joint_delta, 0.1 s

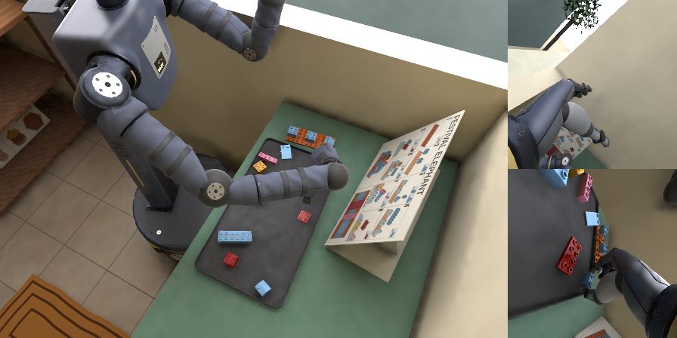R joints 53 22 -53 52 100 -74 -133, 623 -97 816, 43 38 -82, -67 74 0, 18, tips 15 23 124, 15 69 125, 6 43 74, -10 40 66, -22 39 60. L joints 58 -11 -2 109 25 -83 83, 600 9 1360, 30 -95 -1, -95 -30 5, 96, tips 15 12 123, 21 -106 124, 4 -106 125, -13 -107 122, -28 -104 102. Torso joints 707. Camera 520 -726 1785, -12 51 -85, 99 14 -5

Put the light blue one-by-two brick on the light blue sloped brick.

R500500500499500500500496t500502500i500497500m500500500r500500500l500500499
